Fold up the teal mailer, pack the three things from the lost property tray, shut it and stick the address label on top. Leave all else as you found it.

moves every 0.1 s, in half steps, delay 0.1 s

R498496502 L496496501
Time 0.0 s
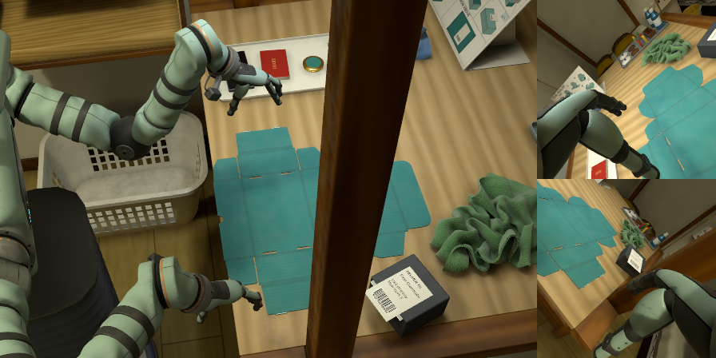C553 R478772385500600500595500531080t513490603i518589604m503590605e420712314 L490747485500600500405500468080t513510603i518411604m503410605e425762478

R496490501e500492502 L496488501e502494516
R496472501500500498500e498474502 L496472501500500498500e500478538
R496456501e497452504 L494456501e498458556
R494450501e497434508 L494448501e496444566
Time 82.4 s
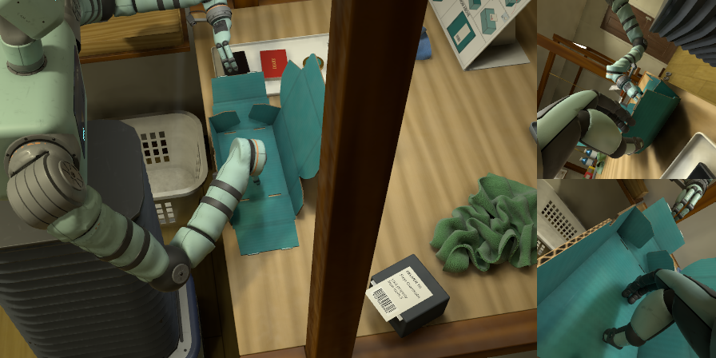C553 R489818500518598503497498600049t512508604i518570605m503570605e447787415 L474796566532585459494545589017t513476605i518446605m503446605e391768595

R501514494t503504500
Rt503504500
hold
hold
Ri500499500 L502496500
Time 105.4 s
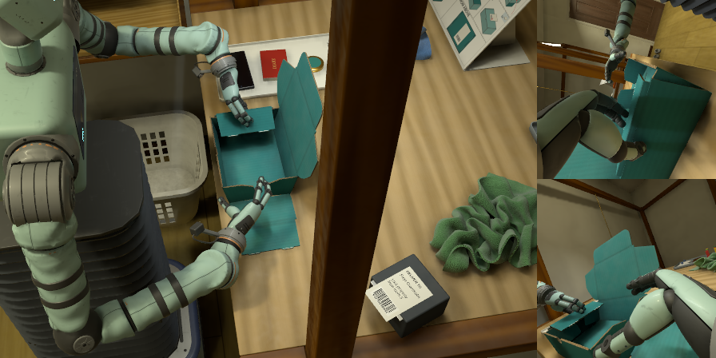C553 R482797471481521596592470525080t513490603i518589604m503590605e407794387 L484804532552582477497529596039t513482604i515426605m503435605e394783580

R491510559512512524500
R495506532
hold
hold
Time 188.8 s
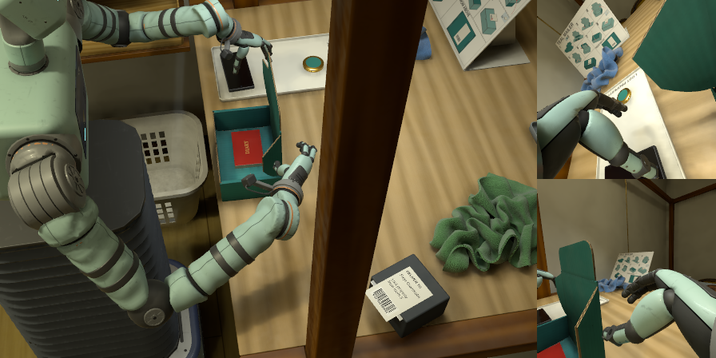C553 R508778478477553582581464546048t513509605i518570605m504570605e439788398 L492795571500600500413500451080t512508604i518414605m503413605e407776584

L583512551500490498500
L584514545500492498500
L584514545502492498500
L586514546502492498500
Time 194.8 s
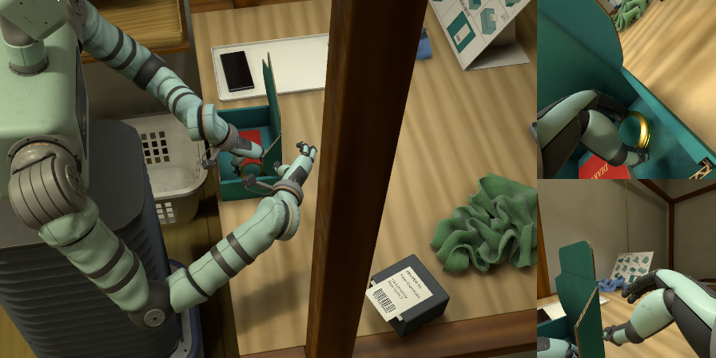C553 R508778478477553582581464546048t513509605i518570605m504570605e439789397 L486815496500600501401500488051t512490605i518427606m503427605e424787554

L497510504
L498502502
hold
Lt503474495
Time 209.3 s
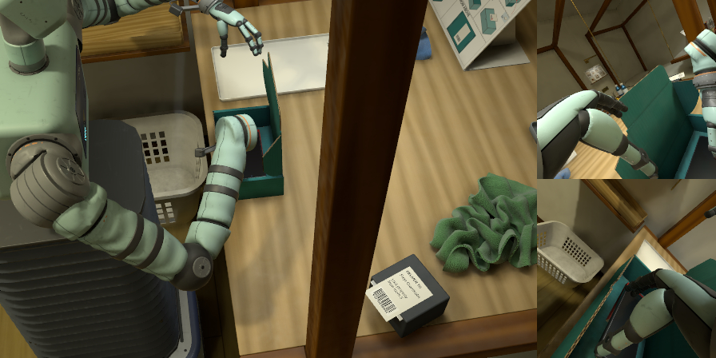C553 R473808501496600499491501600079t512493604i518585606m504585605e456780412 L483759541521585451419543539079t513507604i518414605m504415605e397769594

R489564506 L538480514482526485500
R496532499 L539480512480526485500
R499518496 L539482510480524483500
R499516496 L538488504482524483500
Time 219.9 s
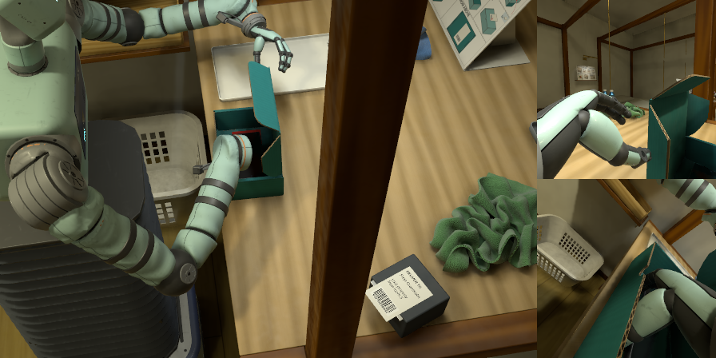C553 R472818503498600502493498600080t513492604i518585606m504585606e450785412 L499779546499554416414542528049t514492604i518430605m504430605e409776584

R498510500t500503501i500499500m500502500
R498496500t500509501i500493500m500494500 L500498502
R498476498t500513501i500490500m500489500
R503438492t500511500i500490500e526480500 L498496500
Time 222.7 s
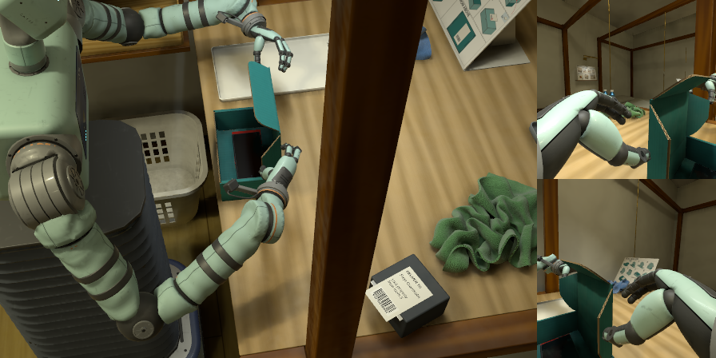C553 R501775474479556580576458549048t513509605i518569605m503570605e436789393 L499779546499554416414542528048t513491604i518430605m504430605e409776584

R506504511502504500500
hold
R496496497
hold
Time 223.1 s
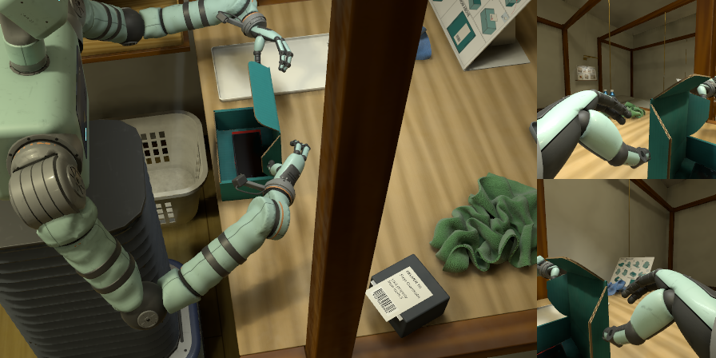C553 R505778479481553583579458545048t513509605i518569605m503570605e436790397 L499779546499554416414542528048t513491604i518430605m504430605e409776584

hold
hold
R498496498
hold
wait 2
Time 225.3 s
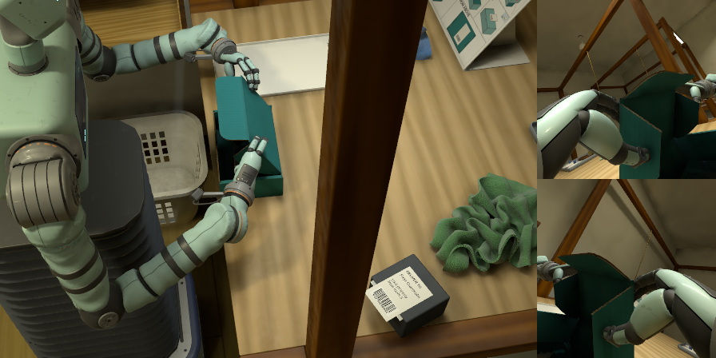C553 R487786486512551585545421541049t514509604i518571605m503570605e413798402 L482786535529551419448580531049t513491605i517429605m504430605e389793566

R480524499503498466500i500498500e475502502 L481524495503500466500m500501500
R483518495503500468500e480502499 L484522496507502471500t500491499i500507500m500504500
R477476476501500482500 L492510497517504484500t500482497i500513499m500507499
R472438459497496495500i501498500 L498500498528506502500t501478495i500516498m500507498
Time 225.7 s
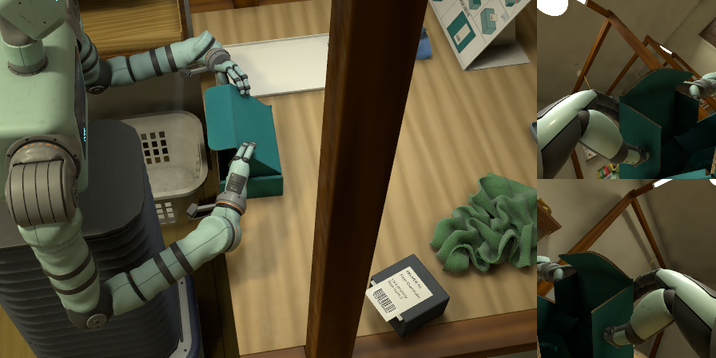C553 R483787484521546586527412540049t513508604i517570605m503570605e408798399 L480791534538549422465586537041t513486605i517431605m504433605e388795561

R462436470489488506500 L500494498535506509500t500489498i500511499m500503499
R457452489481482515500i500501500 L502494498535506509500t501494499i500511499m500505500
R459470506479478519500 L502494498533506511500t500501501i500508500
R461482514477478519500 L502494500535506511500t500502501i500505500
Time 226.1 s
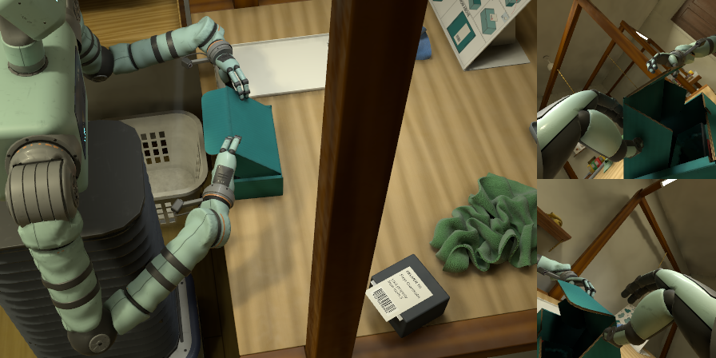C553 R475777480510556582529419551048t513509604i518569605m503570605e413793387 L480791535531568433462573557027t513477603i517437605m504439604e389792568

R463488519477478517500 L502494500535506509500t500502501i500503500m500500501
R465492519477478517500 L502496498535506509500t500503500i500502499e525474534
R464494521477478519500 L502494498535508509500t500508501i500496500m500494501
R466494523477478519500 L500494498531506509500t500512500i501491499m500490500
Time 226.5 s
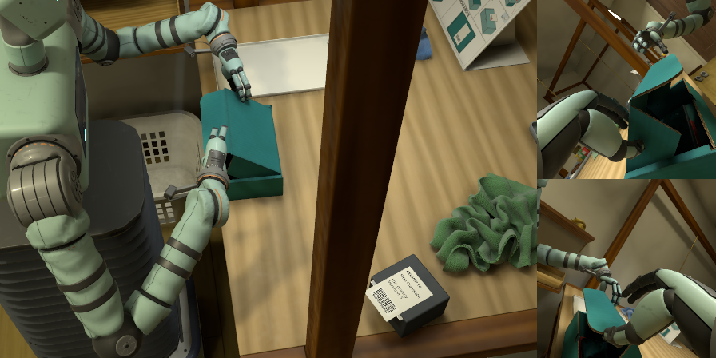C553 R467776484489570571529434569049t513509604i518570605m503570605e426787380 L481790535523585452460553575029t513480604i517438605m504440605e394786577

R468496525477478519500 L498496498519504505500i501490500
R468498525477478519500 Lt500506500i501491500
R467498529475478518500e568474531 L498496500500500500500
R469500532475478518500
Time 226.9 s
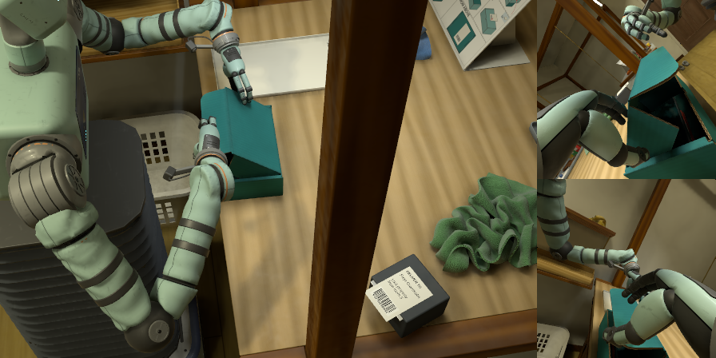C553 R459777489467578554525452584049t513509604i518570605m503570605e441781382 L481790536519591463461542582049t513491604i518427605m504430605e397782582

R472502536477478517500
R474504540477478517500 Li500501500
R478508549477478519500 Li500502500
R483514558477478519500 Li500503500
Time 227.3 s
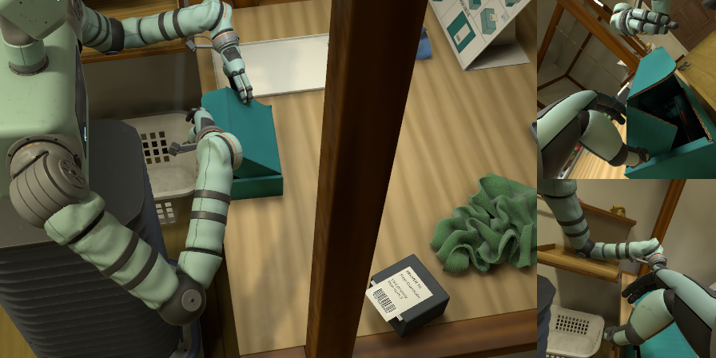C553 R453778497449580532515471595049t513509604i518570605m503570605e455775392 L481790536519591462460542582050t513491604i518426605m504430605e397782581

R490518567477478517500 Li500503500
R491518569477480515500 Li500504500
R493510543487490508500
R498500514 Li500504500
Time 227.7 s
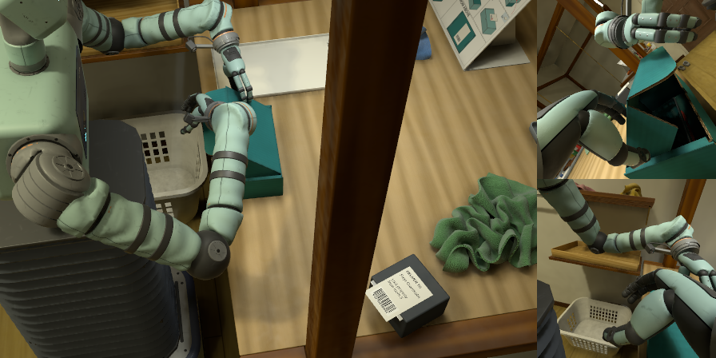C553 R450783511436576509502489599049t513509604i518570605m503570605e466769412 L481790536519591462460542582050t513491604i518427605m504430605e397782581

R498496498 Li500505500
hold
R498498498500500500500 Li501505500
hold
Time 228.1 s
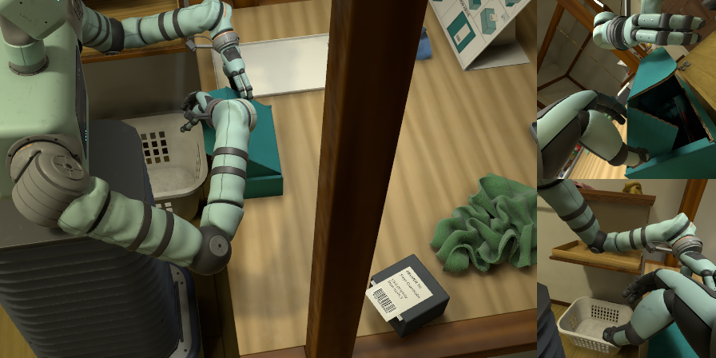C553 R450783511436576510502490599049t513509604i518570605m503570605e467768414 L481790536519591462460542581049t513491604i517429605m504430605e397782581

R504500499 Li501505501
R514502498 L498498498
R518510499501500494500
R514520500502498486500e493510505 Li500505500
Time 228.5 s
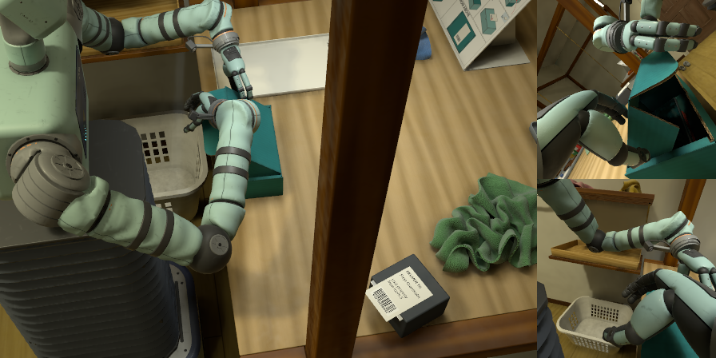C553 R453784512437577509502490599049t513509604i518570605m503570605e467768414 L481790536519591462460542581048t513491604i518430606m504430605e397782581

R514526500501498478500
R518528501503500470500
R520524501503502470500
R520516501502502474500 Li500504499
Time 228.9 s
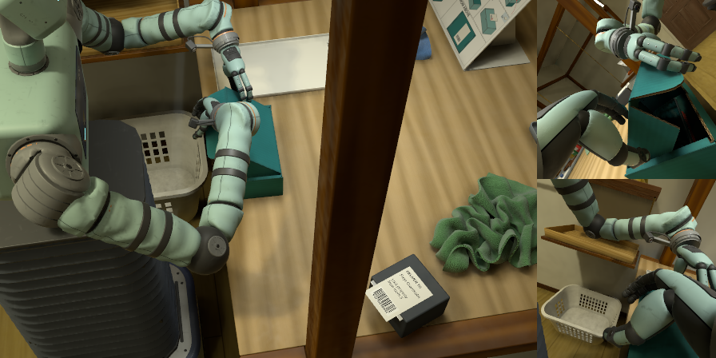C553 R456790512450586510499488599048t513509604i518570605m504569605e466770415 L481790536519591462460542581048t513491604i518430606m504430605e397782581

R518510501501500478500
R516508500501500480500
R516504500499500480500
R516498500493500479500m498501499 L496500499
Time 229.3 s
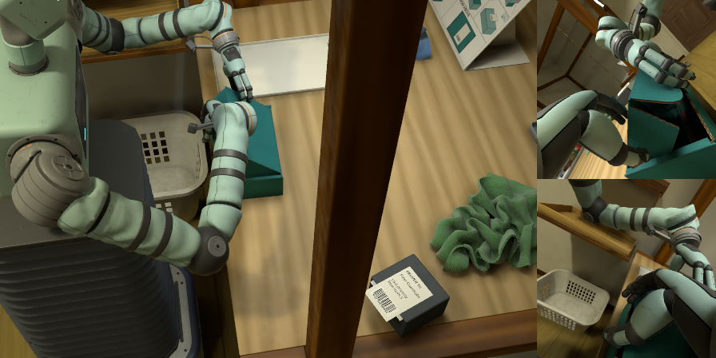C553 R461793513465593511497488599048t513509604i518570605m504569605e466770415 L481790536519591462460542581048t513491604i517430605m504430605e397782581

R516494502489498480500 L494502499
R516492502489498480500 L492502499i501505500
R512498502491498476500 L490506497
R502510500497500469500 L486510496502500500500i502506500
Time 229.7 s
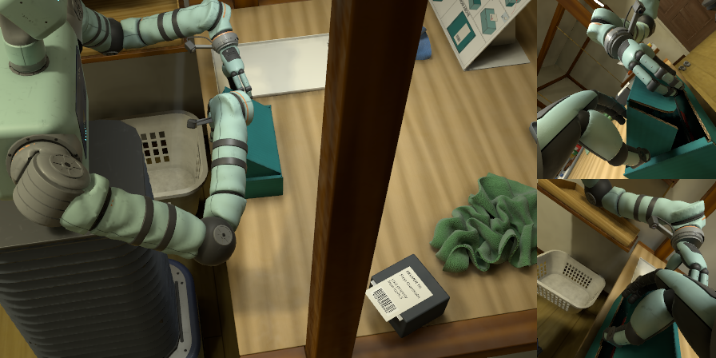C553 R465794513480598503494496600048t513509604i518570605m503570605e469765417 L480791536519590462460543581049t513491604i517429605m504430605e397782581

R494518499501500468500m499500500 L484514496i502506500
R490520497503500470500m499501501e481526495 L483516495i502507500
R488518496503500470500e481526495 L482516497
R486510496502500472500 L484518498i502507500
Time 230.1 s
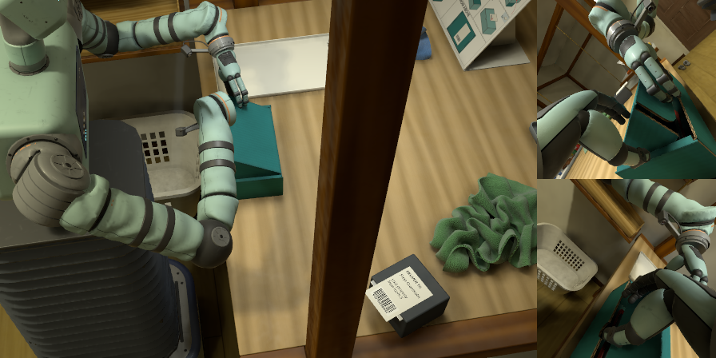C553 R465798513503600503492497600049t513509604i518570605m504570605e468768417 L478794535519591462460542581049t513491604i517429605m504430605e394783580

R479492489503500478500m499500500 L486518496
R471464477 L488516496
R472450457m499499500 L490516497
R484456435m500499500 L490518497
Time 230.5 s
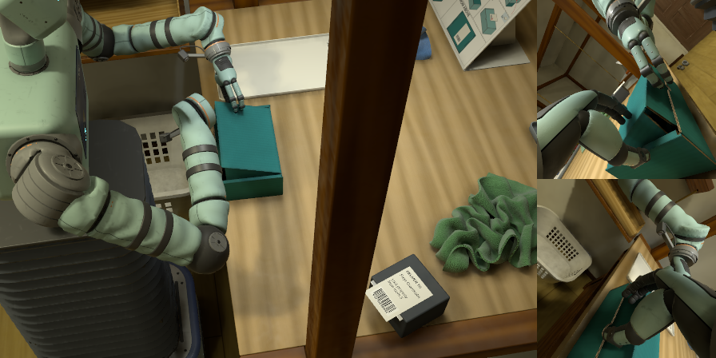C553 R460793508516599505492496600049t513509604i518570605m503570605e467769413 L475798535519591462460542581048t513491604i519432605m504430605e390785579

R496466422m501499500 L490522497
R503472415m501500500 L490522498i500504500e492512485
R507474416 L492520499i500503500e494510485
R507474416498500502500e488474417 L494518497
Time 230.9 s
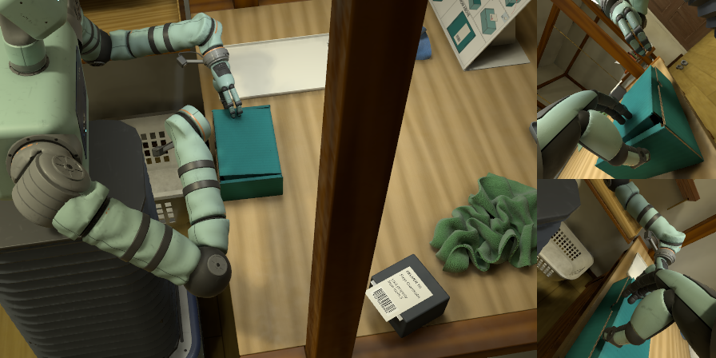C553 R460788493516599506492496600048t513509604i518570605m503570606e467765401 L474802535519591462460542581047t513491604i519432605m504430605e388786577

R504480436 L496516499i500502500
R501490468 L498510500i500501500
L498506500
Li499500500
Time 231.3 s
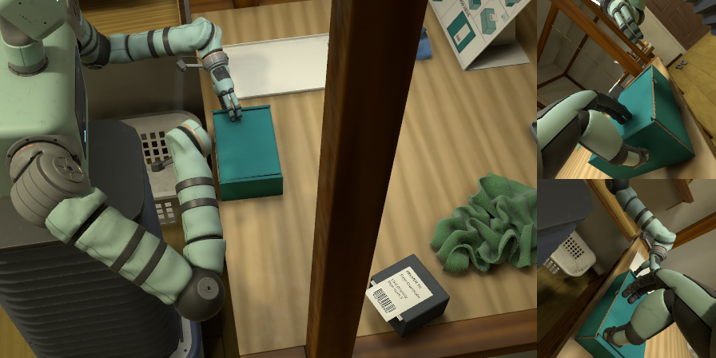C553 R461785482516599505492496600048t513509604i518570605m503570606e465761388 L474805535519591462460542581048t513491604i518432605m504429605e387787575

hold
Li499500500m500502501
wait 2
R494518497509510493500t500506500i500494500m500494500 Lm500503501
R489538494519518485500t500511500i500489500m500489500 Li500499500
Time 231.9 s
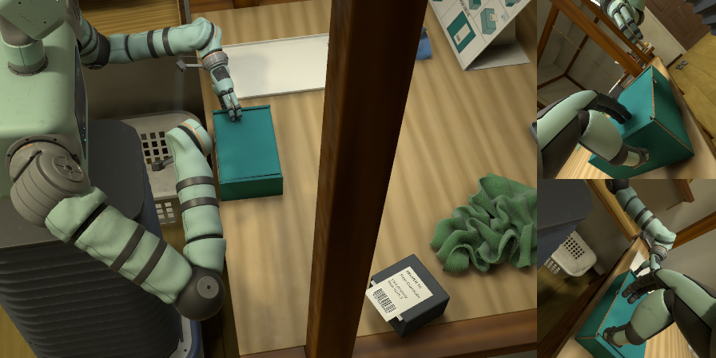C553 R461785483516599505493496600048t513509604i518570605m503570606e463764387 L474805535519590462460543581048t513491604i517432605m504429605e387787575

R485546492523520483500t500510499i500493500m500496499
R487546492523522483500t500501500i500499500m500499500
R489548494523522481500t500502500i500497500m500497500 Lm500504500
R489554494523522481500t501509498i500492498m500495499
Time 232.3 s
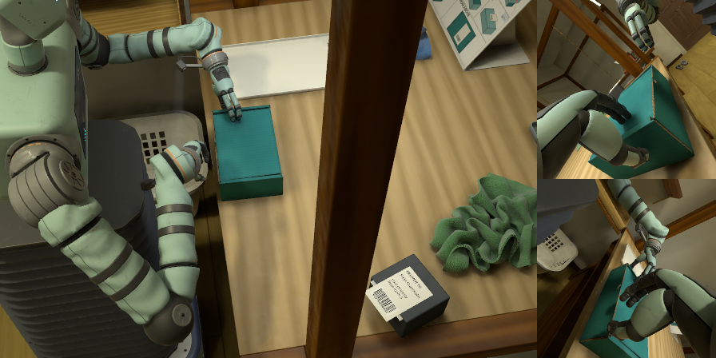C553 R459795482529594518507479598033t513517604i518563605m503564605e443779380 L473805535519590462460543581048t513491604i517431605m503429605e387787575

R495568495519518485500t502526492i499482495m500490497
R507574495514512490500t500501500i500499500m500498500 L498502498502498502500
R537550494510504498500t500507499i500496500m500496500 L498502498502490502500
R564518492507498505500t499487504i501509503m500503502 L496502497502482500500
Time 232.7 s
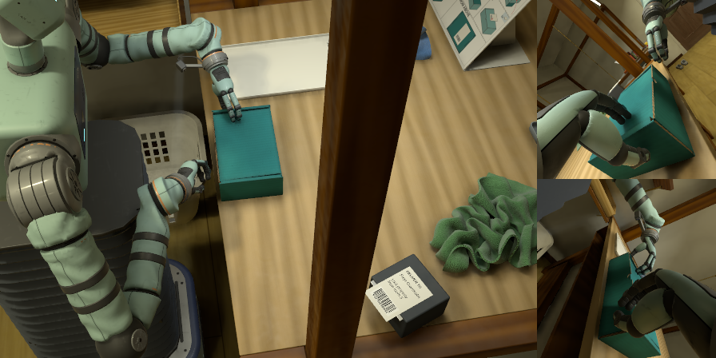C553 R460810481539588525516467593012t513530602i517552603m503557604e429784376 L473805535520591462459543581048t513491604i517431605m503429605e386788574

R572500491509496509500 L495502495500478500500m500505500
R568496494508496511500 L493502495500478502500
R565496500508496511500i500502500m500503500 L493502495502478502500
R564496506506496511500 L493502495502478500500m501506500
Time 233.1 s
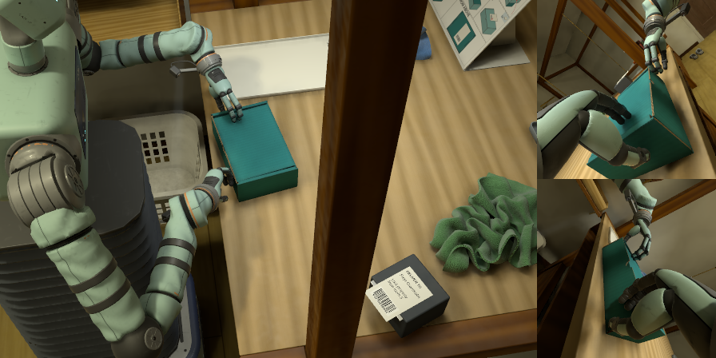C553 R474811480533589531515463592024t513521604i518558605m504557605e439777374 L473805534525590465448543574049t513491604i517431605m502429605e381790571

R561496509506496513500m499504501 L493502493500478500500
R561496513508494513500 L493502493500478502500m502506500
R560496519508494511500m499504501 L493502493502478502500m502506500e477514462
R557496525506496511500 L493502493502478502500
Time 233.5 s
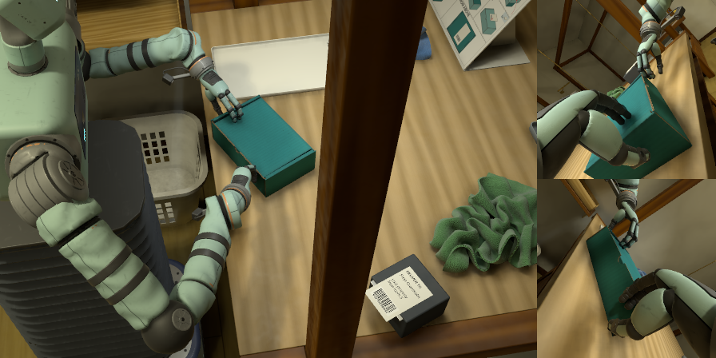C553 R489811483522590538515459590026t513520605i518559605m503558605e458763378 L472805533531590471435543563049t513491604i517431605m503429605e374793563

R554496529506496511500 L493502495500478500500m502507500
R552496532506496513500 L493502495500478500500
R549496538506496513500 L493502493500478502500
R545494533504498511500 L495498493500480502500
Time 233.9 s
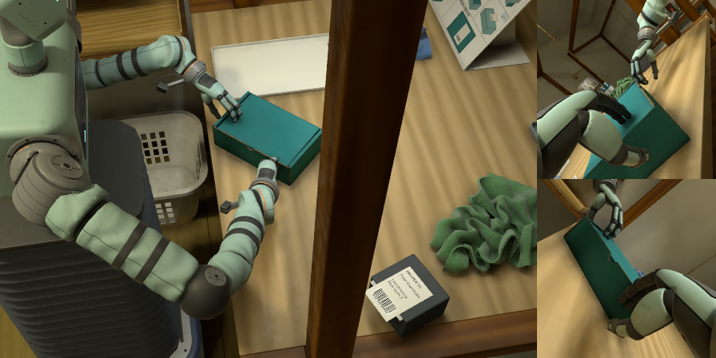C553 R500811490513589543516455588026t513520605i518559605m503559605e475744392 L471805532536590476425543551048t513491604i517431605m504430605e369795554

R522484499 L497476495502488502500
R493478469 L497454495e514502502
R484484469m500499500 L497462495m499498500e516502504
L499482496m499495500
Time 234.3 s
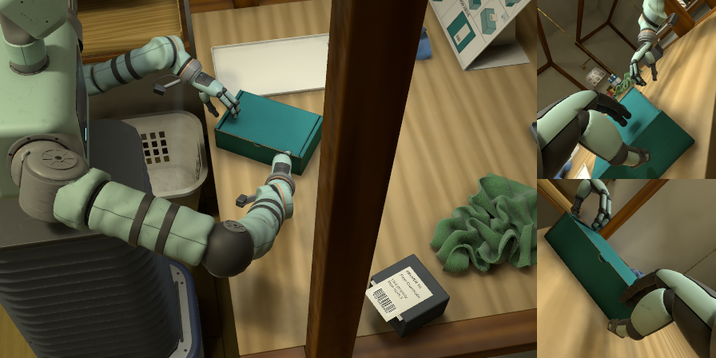C553 R504808489509589544518455587027t513520605i518559605m503561606e478737393 L471801532537591480421542545045t513491604i517431605m505435605e369796552

R496498499502498500500m501498500
hold
R498498502m500499500
hold
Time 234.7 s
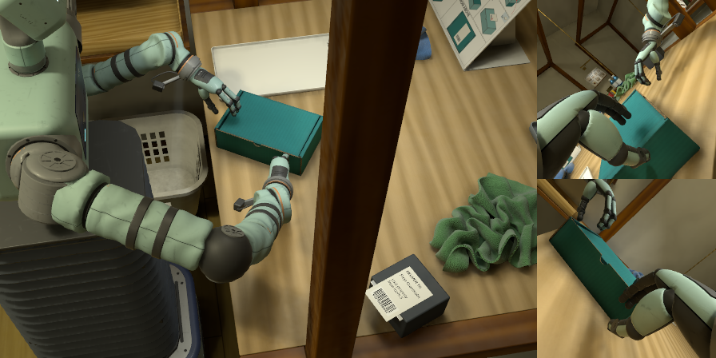C553 R503808488509589545517454587027t513520605i518559605m504559606e478736393 L471799531537591480421542545048t513491604i517431605m504431605e370796552

hold
L496496499
R496498499 L496496499
hold
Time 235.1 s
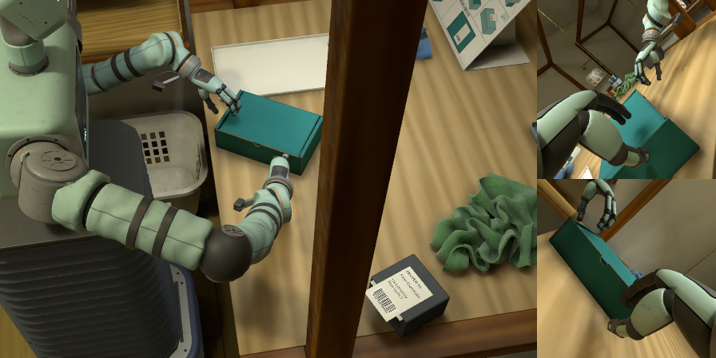C553 R503808488509589545517454587026t513520605i518559605m503559605e478736392 L471798531537591480421542545048t513491604i517431605m504431605e370796552

hold
hold
R498486471499512494500 L503476505503500507500
R499476441500522488500e408614391 L506454511508500513500
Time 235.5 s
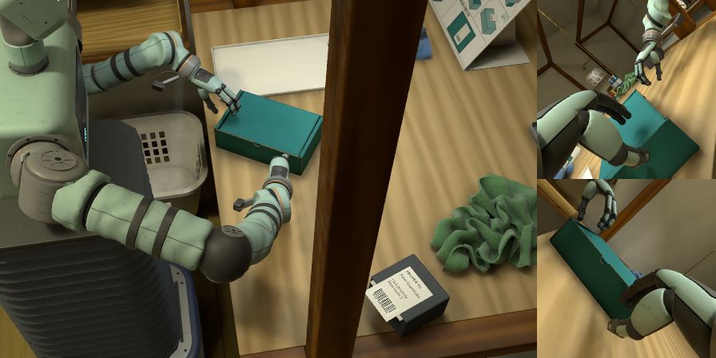C553 R503807486512589544519454587026t513520605i518559605m503559605e474741387 L471797532535592480421540546048t513491604i517431605m504431605e372796554

R502472419498526484500e382624397 L510454514511500518500
R507472412499532480500e383600421 L513468518514502524500
R510472410499534480500e392574441 L514480524516502527500
R509472414499532480500 L516484527516502527500
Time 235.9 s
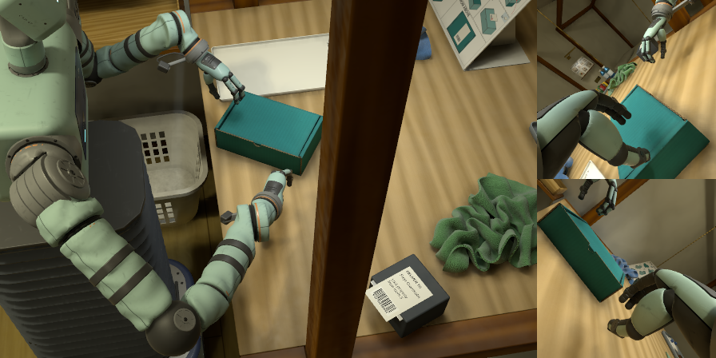C553 R505802470530587540530452582026t513520605i518559605m503559605e456759371 L473790536521597489416524549048t513491604i517431605m504431605e383793565

R509472416499532480500 L516484527516502529500
R507472416499534480500 L514484526516500529500
R507474416499534480500 L514486524518500527500
R507474416497534479500 L514486524516502527500
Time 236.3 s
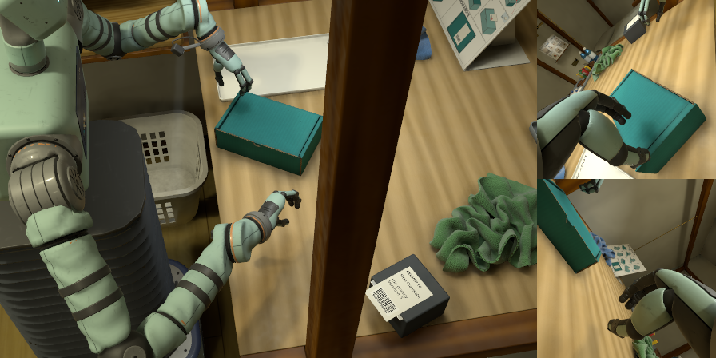C553 R507796452550581530542448574026t513520605i518559605m503559605e435769363 L476788542499600501414499551048t513491604i517431605m504431605e399783579

R509474418497532479500 L509488518511502520500e545462523
R510476423499532480500 Le519486505
R514480423499534480500
R516482425497534479500
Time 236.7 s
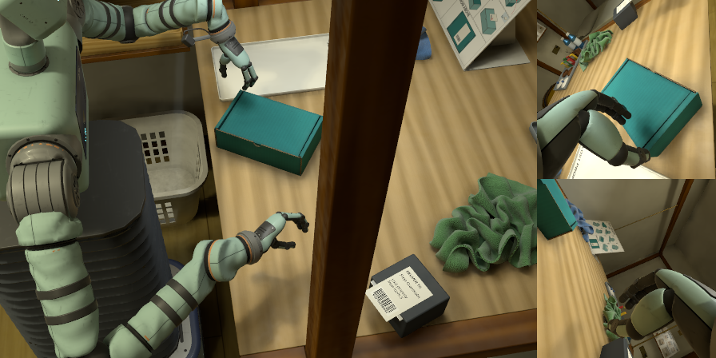C553 R511790434566573515550442564026t513520605i518559605m503559605e418775362 L478786545488599508415486551048t513491604i517431605m504431605e408775585

R517486430497532481500
R523490433499532482500
R530496438499534480500
R533502444497534479500
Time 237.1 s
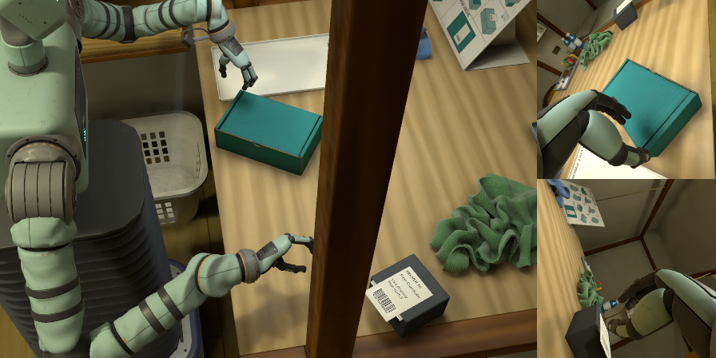C553 R516788418577564498555435552026t513520605i518559605m503559605e407784369 L477786545488599508415486552048t513491604i517431605m504431605e408775585

R543516454497534479500
R558530466499534480500
R566540478499534482500
R571546487497534481500
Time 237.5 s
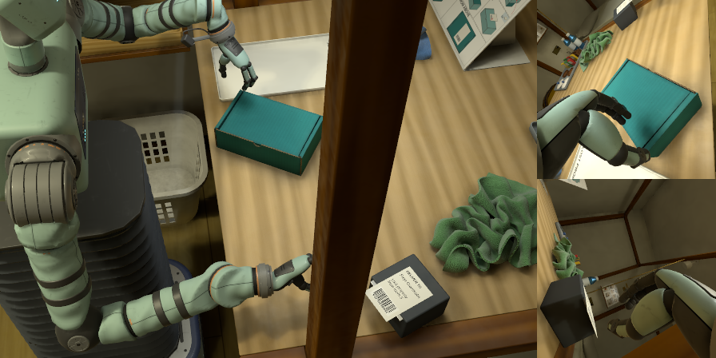C553 R527792408583552477556427539026t513520605i518559605m503559605e406795389 L477786545488599508415486551048t513491604i517431605m504431605e408775585

R549538497498522488500
R517518507
R500500502500504498500
hold
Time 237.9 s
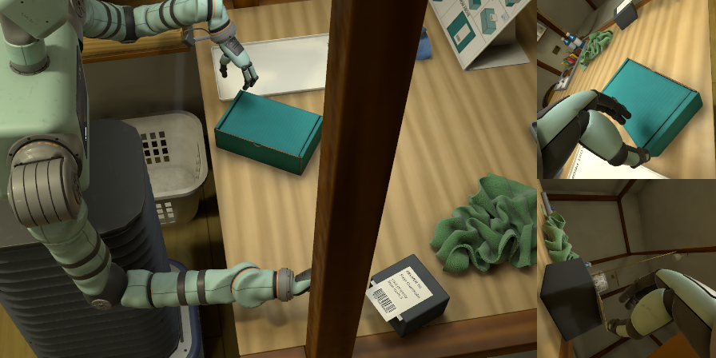C553 R536799406582545466556423532026t513520605i518559605m503559605e414799414 L478786545488599507415486552048t513491604i517431605m504431605e408775585

R498498500500500500500
hold
hold
hold
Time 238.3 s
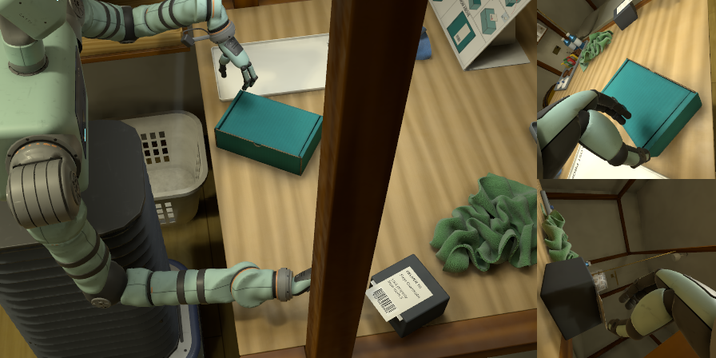C553 R536799406582545466556423532026t513520605i518559605m503559605e414799414 L477786545488599508415486552048t513491604i517431605m504431605e408776585

hold
R500496500
hold
hold
R517504497t500501500m500499500
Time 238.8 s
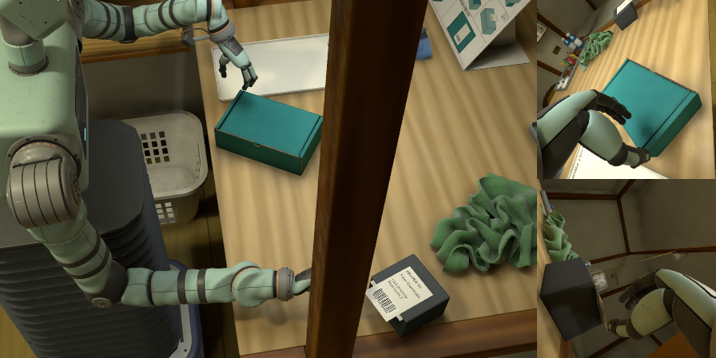C553 R536799407582545466556423532026t513520605i518559605m503559605e414799415 L477786545488599508415486552048t513491604i517431605m504431605e408776585

R533510493t500503500i500499500
R540510490500502500500t500508498i500496499m500497499
R542508490t500501500i500499500m500499500
R542506490t500498500
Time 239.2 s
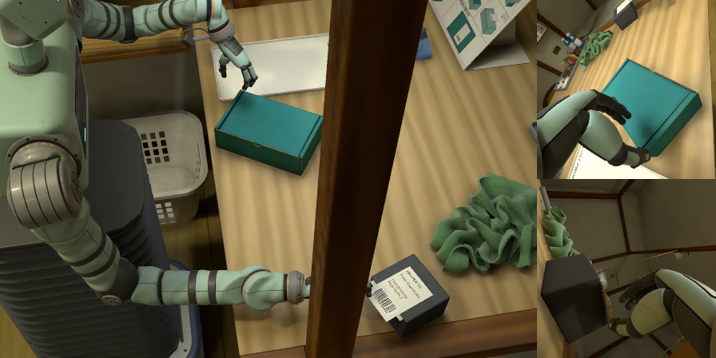C553 R544801405582545465556423532020t513524604i518557605m503557605e423797416 L478786545488599508415486552048t513491604i517431605m504431605e408776585

R538502490
R521498493m500501500
Rt500499500
hold
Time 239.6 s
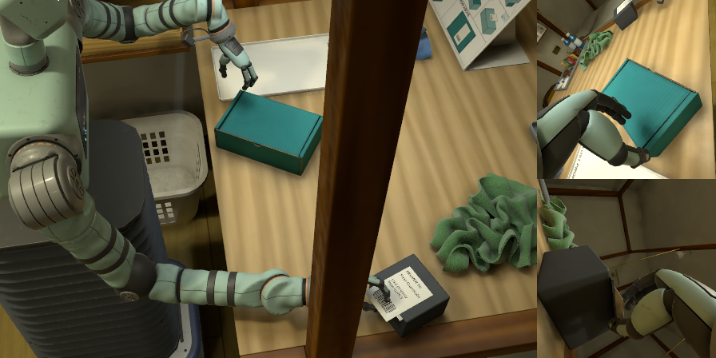C553 R550802404582545465556423532024t513521604i518557605m503557605e428796416 L478786545488599508415486552048t513491604i517431605m504431605e408776585

L498496500
Rt500503500i500498500m500497500
R500498500t500505500i500496500m500495500
Rm500495500
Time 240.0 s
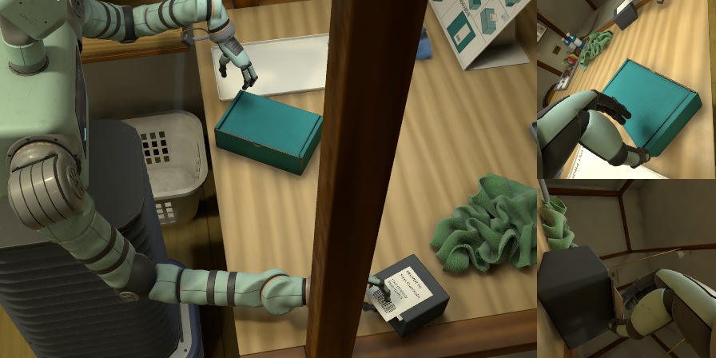C553 R550802404582545465556423532022t513522604i518557605m503557605e429796416 L478786545488599508415486552048t513491604i517431605m504431605e408775585

Rt500504500i500496500m500495500
Rt500504500i500496500m500495500
Rt500504500i500496500m500495500
Rt500504500i500496500m500495500
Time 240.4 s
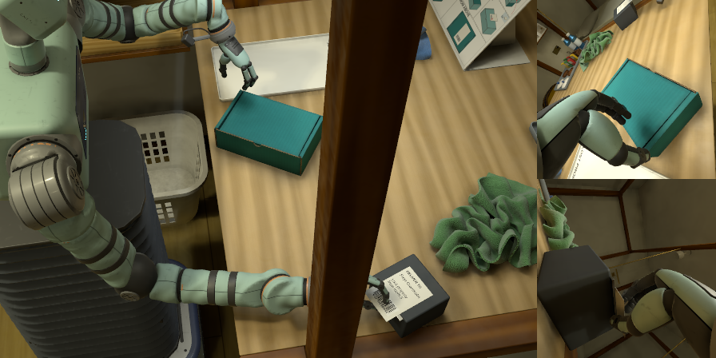C553 R550802404582545465556423532013t513526604i518552605m503551605e429795416 L478786545488599508415486552048t513491604i517431605m504431605e408775585

Rt500504500i500496500m500495500
Rt500504500i500496500m500495500
Rt500504500i500499500m500495500
Rt500502499i500498499m500499499
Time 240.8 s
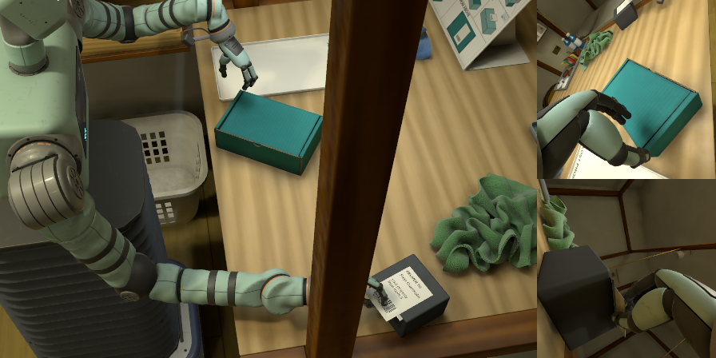C553 R550802404582545465556423532004t513530605i518549606m503545606e429796416 L478786545488599508415486552048t513491604i517431605m504431605e408775585

Rt501507497i499494497m500499498
Rt501511495i499490496m501498497
Rt501511495i499490496
Rt501510496i500490496m500497499
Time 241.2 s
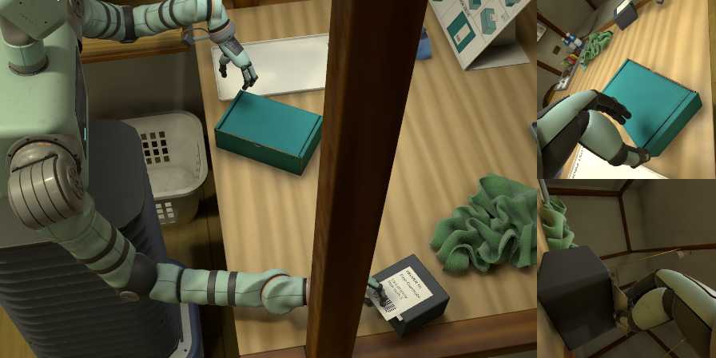C553 R550802404582545465556423532000t513534603i517548605m504543604e429795416 L478786545488599508415486552048t513491604i517431605m504431605e408775585

Rt501510496i500489496
hold
hold
Rm501497498
